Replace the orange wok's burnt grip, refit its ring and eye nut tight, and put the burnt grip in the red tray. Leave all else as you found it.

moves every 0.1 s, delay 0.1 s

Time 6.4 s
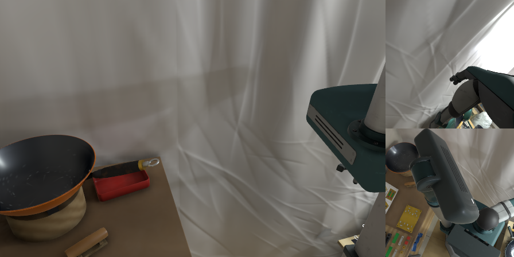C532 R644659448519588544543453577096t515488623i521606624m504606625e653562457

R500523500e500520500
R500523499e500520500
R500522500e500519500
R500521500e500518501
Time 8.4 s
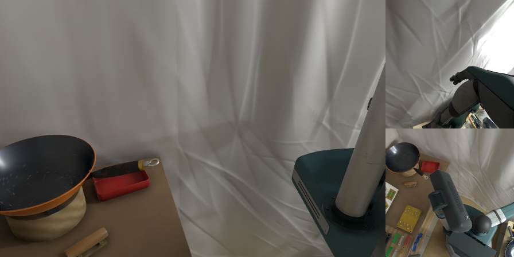C532 R644703448519588544543452577096t515488623i521606624m504606625e653606457

R500519500e501516501
R500517500e501514501
R500513500e501511501
R500509500e501507501
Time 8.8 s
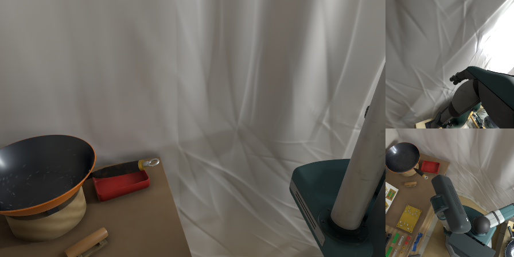C532 R644710448519588544543453577096t515488623i521606624m504606625e653614457

R500506500
hold
hold
hold
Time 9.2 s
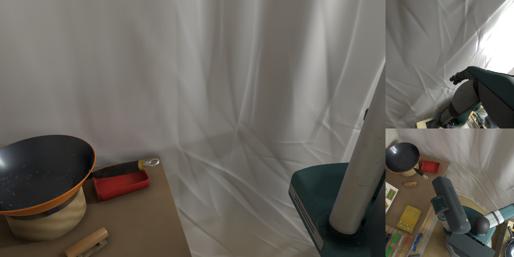C532 R644712448519588544543453577096t515488623i521606624m504606625e653616457

hold
hold
Ri501500500m501500500
Ri502500500m502500500
Ri502500500
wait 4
R489500505502498504500t500505501i500493501m500494500
R477498510504495509500t500511501i500485501m500488500
R465496515505493514500t500514501i501486501m500488500
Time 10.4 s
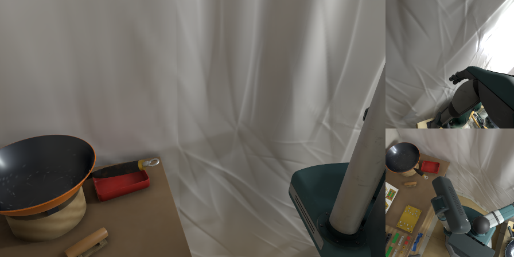C532 R642711449516588545544453577096t515489623i523603625m506605625e651616458

R456495518506491519500t500513500i501489500m500488500
R447493519506490522500t500512500i500489500m500488500
R442491519505489524500t500512500i500489500m501488500
R439489516503489525500t500513500i500489500m501488500
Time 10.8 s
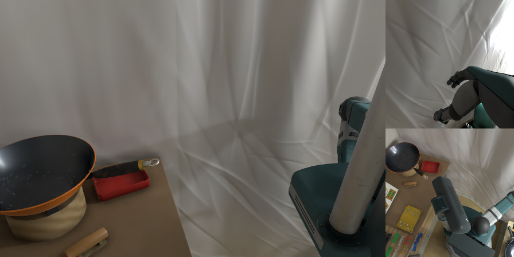C532 R623709456487584552546458578066t515506624i524586626m506589625e632614465

R438488513501489526500t500511500i500488500m500488500
R438486510498490526500t500510500i500494500m500489500
R437484507496490525500t500502500i500495500m500495500
R437483503495490524500t500503500m500497500
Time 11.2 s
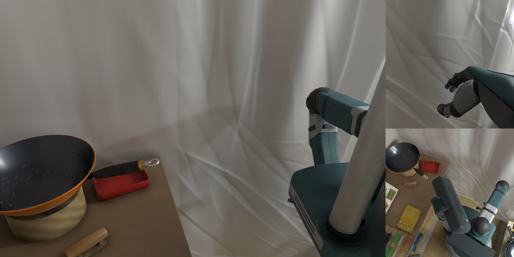C532 R596703462450572549546474585038t515520625i524572626m506574625e604606467

R438482500493491524500i500497499
R438479497491492523500t500506499i500496499m500496499
R439477494490492522500t500501500i500501500m500499500
R440476491489492521500
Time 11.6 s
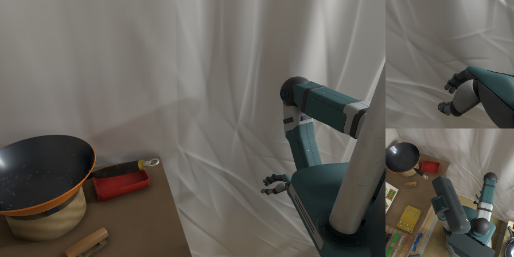C532 R569693462422553534539499592031t515523624i524569625m506570625e579595461

R441475488488493520500t500499500
R442473484486493519500m500501500
R444472480485494518500
R446470477485494516500
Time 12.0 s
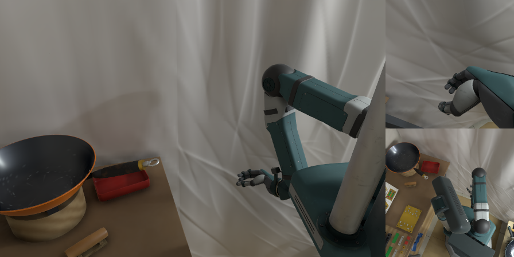C532 R543681457407532517526526593032t515523624i524571625m507570625e561580448

R448468475484494515500
R450467472483495515500
R453466469482495514500
R462470472485496510500
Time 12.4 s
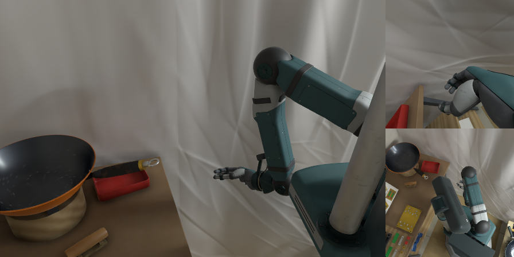C532 R521667446401512504510552585032t515523624i524571625m507570625e552564431

R480483483492497505500
R494496494
R499501499
R500501500500500500500
